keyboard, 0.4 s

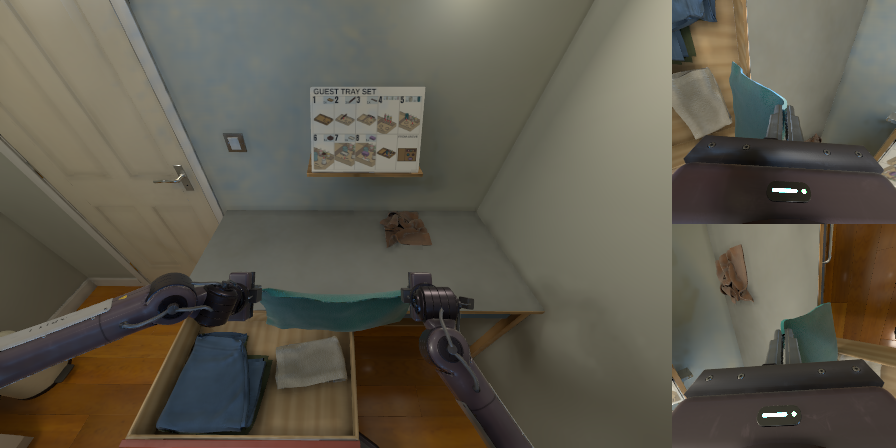R 219 580 341, 11 78 61, 0 61 -79, 3. L -229 581 342, 4 79 61, 0 -61 79, 4. Base. Head 0 43. Camera 1618, 0 68 73, 100 0 0

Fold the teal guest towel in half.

R> w16 j1 x3 L> d1 w15 x4
